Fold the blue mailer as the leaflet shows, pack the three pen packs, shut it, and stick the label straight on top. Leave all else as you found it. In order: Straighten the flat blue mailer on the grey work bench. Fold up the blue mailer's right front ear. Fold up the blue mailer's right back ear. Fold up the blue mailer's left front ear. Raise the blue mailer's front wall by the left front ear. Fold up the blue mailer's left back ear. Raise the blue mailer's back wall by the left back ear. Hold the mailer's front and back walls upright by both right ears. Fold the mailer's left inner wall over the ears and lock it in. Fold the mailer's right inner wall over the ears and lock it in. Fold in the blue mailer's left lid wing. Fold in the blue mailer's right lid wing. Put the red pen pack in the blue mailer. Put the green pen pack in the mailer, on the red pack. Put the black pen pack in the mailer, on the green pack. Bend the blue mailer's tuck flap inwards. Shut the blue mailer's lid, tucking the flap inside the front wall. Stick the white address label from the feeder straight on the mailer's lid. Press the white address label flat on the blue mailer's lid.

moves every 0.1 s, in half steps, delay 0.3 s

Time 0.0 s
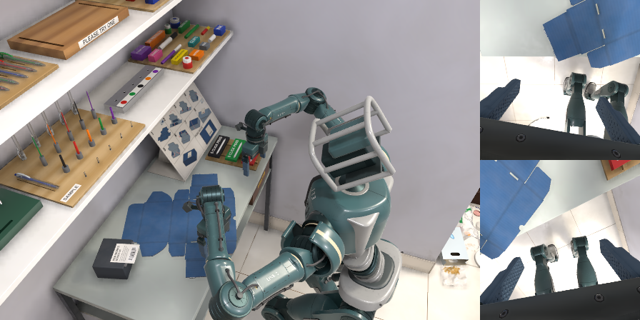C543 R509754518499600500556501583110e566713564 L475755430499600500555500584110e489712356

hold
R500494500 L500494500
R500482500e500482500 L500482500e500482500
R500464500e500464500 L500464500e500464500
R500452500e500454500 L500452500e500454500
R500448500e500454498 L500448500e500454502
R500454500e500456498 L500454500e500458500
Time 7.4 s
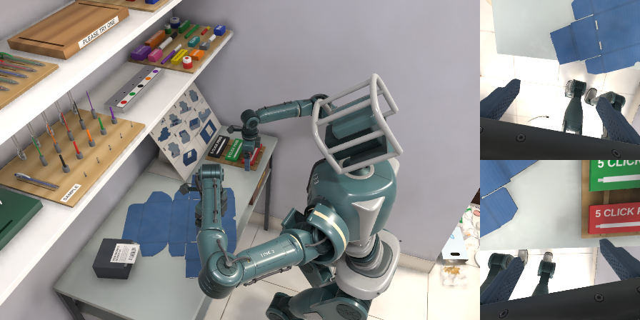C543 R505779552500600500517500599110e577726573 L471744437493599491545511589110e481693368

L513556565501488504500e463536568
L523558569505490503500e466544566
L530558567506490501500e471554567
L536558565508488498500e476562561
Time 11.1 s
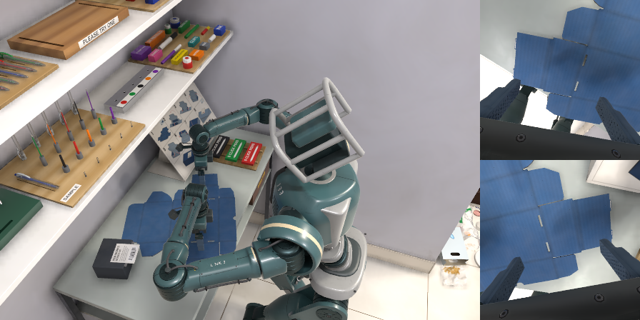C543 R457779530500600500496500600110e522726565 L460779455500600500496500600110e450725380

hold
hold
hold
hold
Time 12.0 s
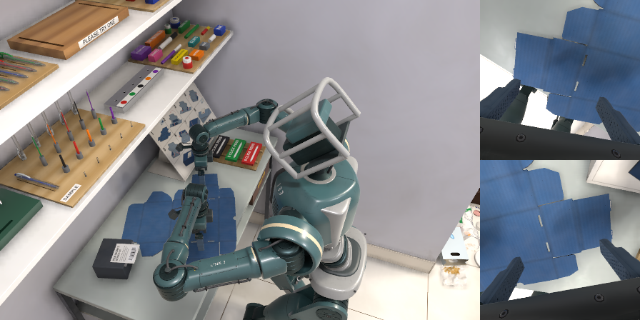C543 R457779530500600500496500600110e522726565 L460779455500600500496500600109e450725380

R500542504500500500460 L498544501500500500460
R501544502500500500460 L499544503500500500460
R501544502500500500465 L499542503500500500466
R501542504 L498542501
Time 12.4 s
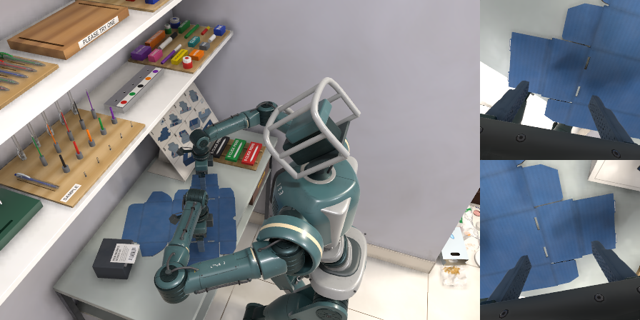C543 R457787530500600500496500600079e523730565 L460788455500600500496500600078e451730380

R501542504 L500542500
R499542503 L501544502
R501542502 L500542500
R501532502 L498532501
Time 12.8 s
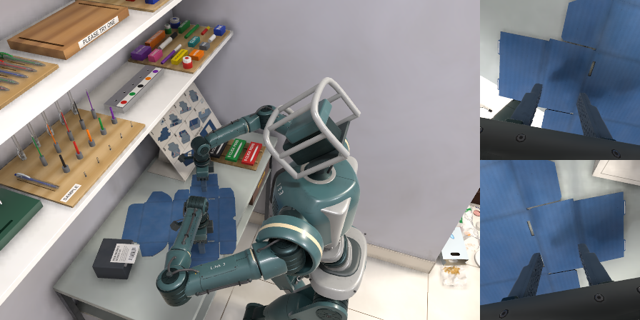C543 R457797531500600500496500600044e523734564 L460797455500600500496500600044e451735380

R500522500 L498522501
R500516500 L500518500
R500516500 L500518500e499498503
R500516500 Le499500503
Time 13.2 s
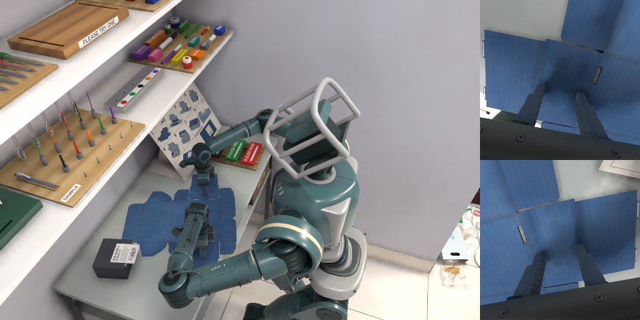C543 R457804531500600500496500600044e523737563 L460804455500600500496500600044e452738381

Re497500499 L502516499
hold
hold
R514516492499510498500 L490516491497510499500
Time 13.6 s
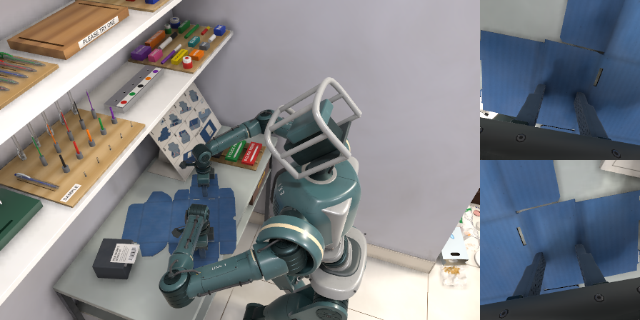C543 R457804531500600500496500600044e523737563 L459805455500600501496499600044e452738381

R526516485499520498500 L479516485499518498500
R539516478497524499500 L469516480497522499500
R542516475499524496500 L466516479498524501500
R540516476499524496500 L466516479498524501500
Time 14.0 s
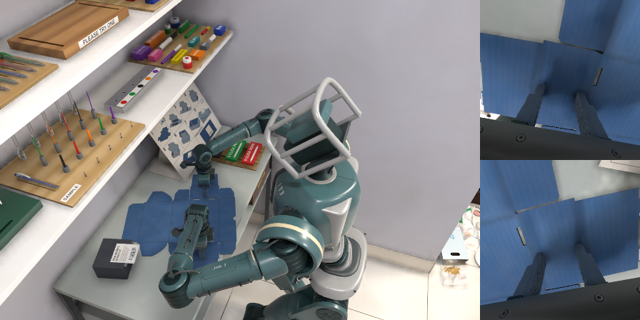C543 R460804530499600501505499600044e524737564 L457805454500600501504499600043e452737380

R539516474497524497500 L467516481498522501500
R541516473497524497500 L467516481497522499500
R540516471496524495500 L467516483497522499500
R540516470496524495500 L468516485498522501500
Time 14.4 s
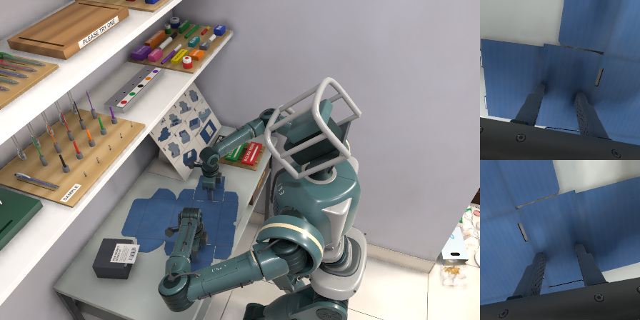C543 R466804526498600501519499598045e527738566 L452805452500600501520499598044e452735377

R541516467497524497500 L469516486498522501500
R539516468497524497500e510508503 L467516487498524501500
R537516468496522495500 L470516488498522501500
R525516477496514495500 L479516491497512499500
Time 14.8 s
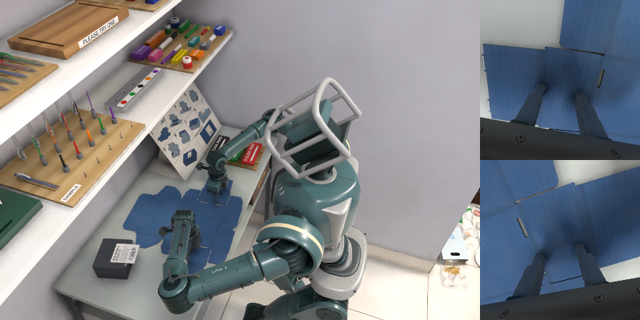C543 R474804519498600501538499593045e530739567 L446805449500600501538499593044e452734375

hold
hold
L496516495500500500500
hold
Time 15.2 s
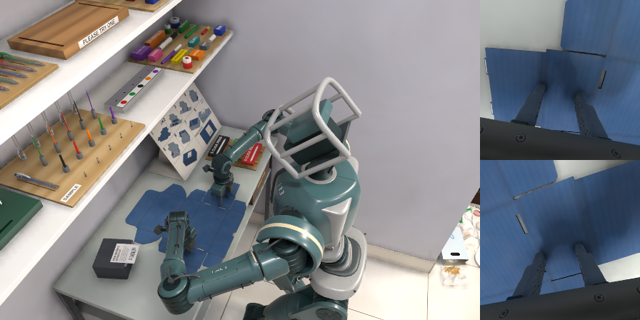C543 R477804516499600501545499589044e530740567 L443805448500600500545500589044e452734375

R507514495
R507510497 L497512497498498501540
R508490499497490499500 L502490506498488501540
R511470502497482499460 L510470520500478500540
R528466511500486500460 L525468548500484500540e488490541
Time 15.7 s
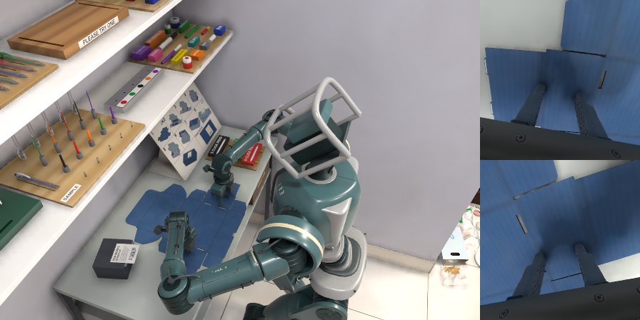C543 R477804516499600501545500589044e530740567 L443805448500600500545500589046e452734375

R553482516500492500460 L538482569500494500534e486496563
R566496520500496500467 L541498583e488504580
R567504519 L540506585
R559520513 L535516585
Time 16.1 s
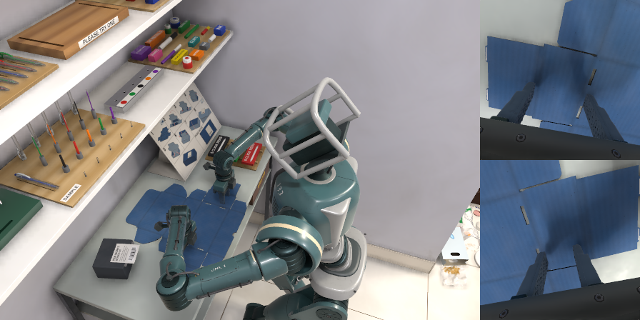C543 R484799518500600500536500593024e535737570 L448800457500600500536500593084e450733383

R542534509 L531522580502500499500
R521532505 L519524548
R507520502 L507524517
R502510499 L500524500
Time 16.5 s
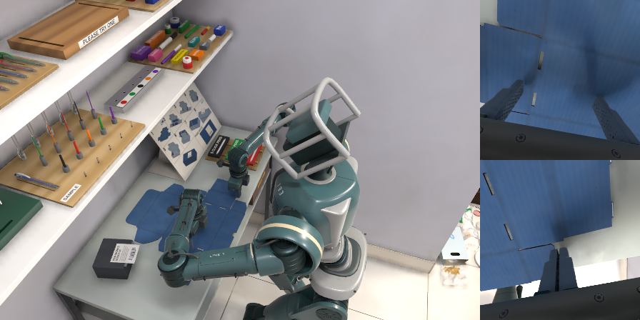C543 R495802521500600500535500594000e546737574 L455802473500600500536500593100e450736401

R499504498 L499524498
L499526498
hold
hold
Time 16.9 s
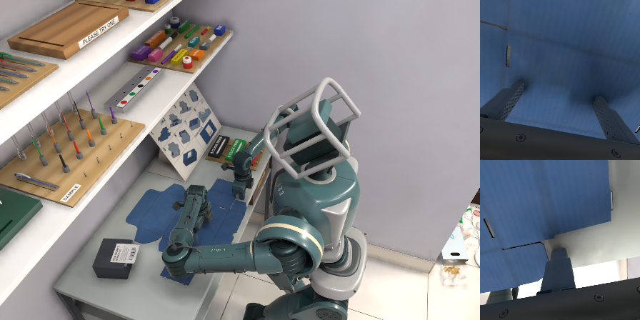C543 R497805521499600501535500594000e547738574 L457805477500600501536499593100e451738403

R498504490497502499500
R495502483
R496496484
R497486493
R496478495
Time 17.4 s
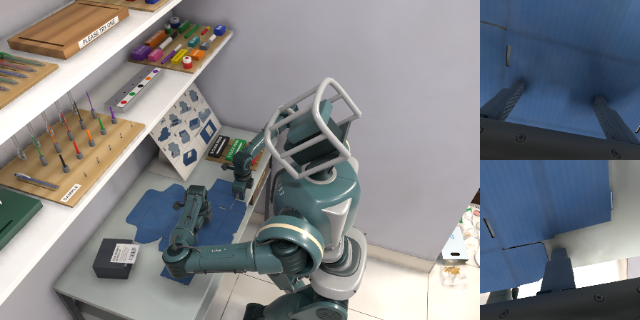C543 R497805520500600500536500593000e545739574 L457805477500600501536499593100e451738403

R495474491e489484500
R492470484
R489468477
R485470467
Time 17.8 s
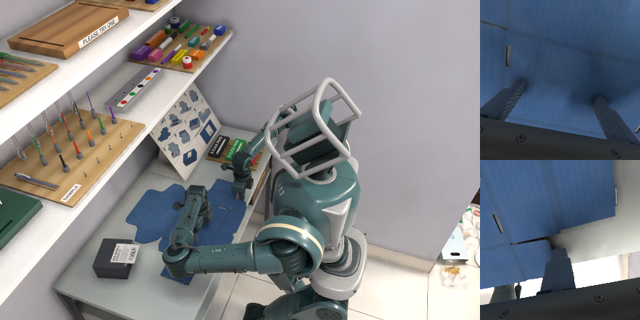C543 R496802518500600500536500593000e544737574 L457805477500600501536499593100e451738403

R484474459
R480484450
R479496446496500501500
R478500449485500506500
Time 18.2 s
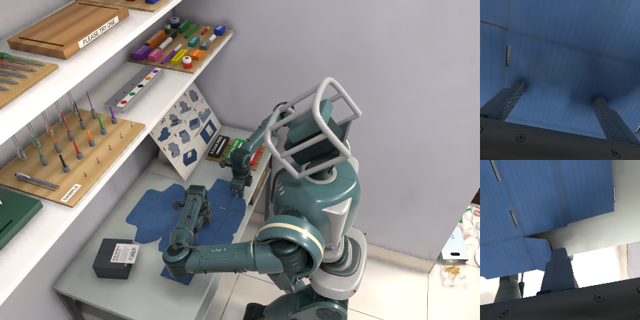C543 R495795514500600501536499593000e538735572 L457805477500600501536500593100e451738403

R478506449473500508500
R479518452468500510500
R481528458472500511500
R485538467483500507500
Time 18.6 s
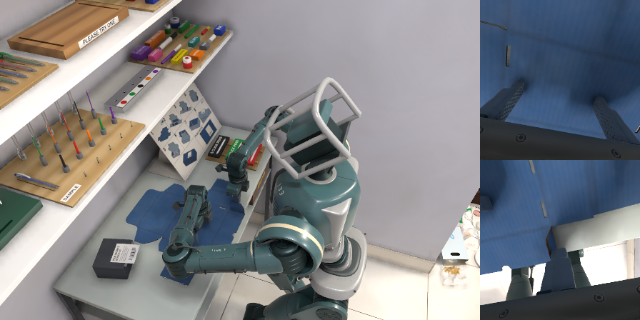C543 R490794502496600491536510593000e533738569 L457805477500600501536499593100e451738403

R489542477
R493528488
R496506500502500499500
R493476516513500495500e475476497
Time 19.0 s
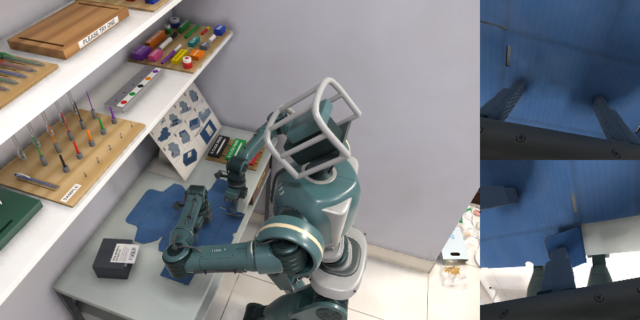C543 R487800495491597478535524591000e534744567 L457805477500600501536499593100e451738403

R484456532526500490500
R460460552530500488500
R439478569526500490500
R440492583517500493500
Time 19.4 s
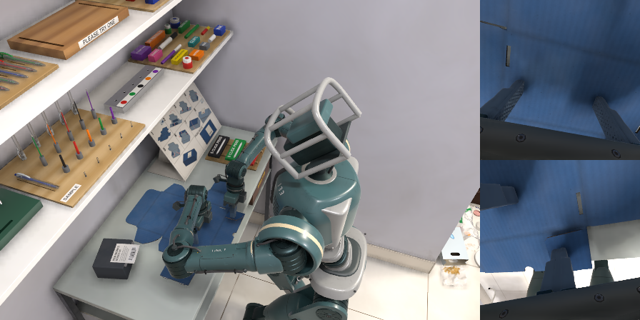C543 R486798496494599484535517592000e529741566 L457805477500600501536499593100e451738403

R450498592
R452504598
R448508593
R438518582
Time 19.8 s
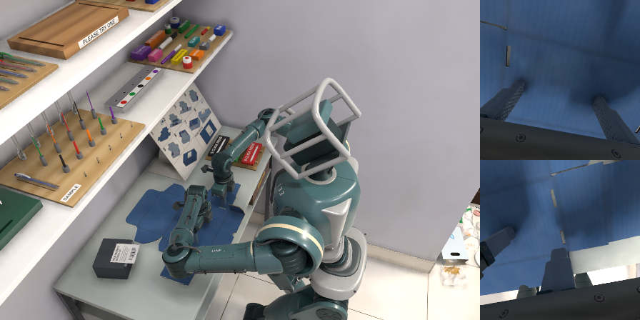C543 R475794511500600500536500593000e527736566 L457805477500600501536499593100e451738403

R430528568e478496487
R433546554e470506479
R443554541
R468546523
